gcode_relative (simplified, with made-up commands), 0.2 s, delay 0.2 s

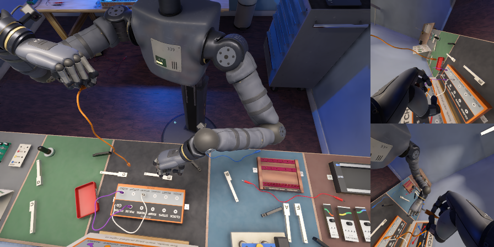R 432 -32 602, 24 30 -92, -40 90 19, 0, tips 18 35 106, 19 55 108, 7 45 63, -10 43 56, -22 42 51. L 483 170 283, 48 4 -88, -24 97 -9, 15, tips 17 -25 106, 17 -68 108, 6 -43 74, -10 -40 66, -21 -39 59. Base. Camera 572 326 944, -40 -25 -88, -43 90 -6

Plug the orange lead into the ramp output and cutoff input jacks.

T1 G91 G1 X-0.8 Y1.8 Z-0.3 A0.0 B0.0 C0.0 S0.0
T2 G91 G1 X0.0 Y0.0 Z0.0 A0.0 B0.0 C0.0 S15.5
